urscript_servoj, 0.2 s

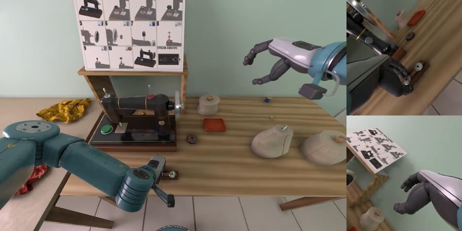R joints 105 77 -74 134 50 -51 56, 533 -235 368, 56 18 -81, 77 25 59, 46, tips 15 16 124, 23 78 125, 7 77 125. L joints 80 26 -112 133 19 -91 105, 363 55 19, -1 0 -100, -98 18 1, 30, tips 16 -25 124, 24 -69 125, 6 -69 125. Torso joints 224. Base. Head 0 46. Camera 184 0 539, 70 0 -72, 0 -100 0
servoj([1.8340, 1.3406, -1.2955, 2.3448, 0.8659, -0.8840, 0.9752]) # right
rq_move(132) # right
set_thumb([0.015, 0.016, 0.124]) # right
set_index([0.023, 0.078, 0.125]) # right
set_middle([0.007, 0.077, 0.125]) # right
servoj([1.4027, 0.4523, -1.9509, 2.3227, 0.3353, -1.5969, 1.8382]) # left
rq_move(176) # left
set_thumb([0.016, -0.025, 0.124]) # left
set_index([0.024, -0.069, 0.125]) # left
set_middle([0.006, -0.069, 0.125]) # left
set_torso([0.224])
set_base([0.000, 0.000, 0.0000])
set_head([0.0006, 0.7993])

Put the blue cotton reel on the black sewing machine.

rq_move(131) # right
set_index([0.023, 0.078, 0.126]) # right
set_middle([0.007, 0.078, 0.125]) # right
rq_move(189) # left
set_thumb([0.016, -0.028, 0.124]) # left
set_index([0.025, -0.069, 0.125]) # left
set_middle([0.006, -0.065, 0.125]) # left
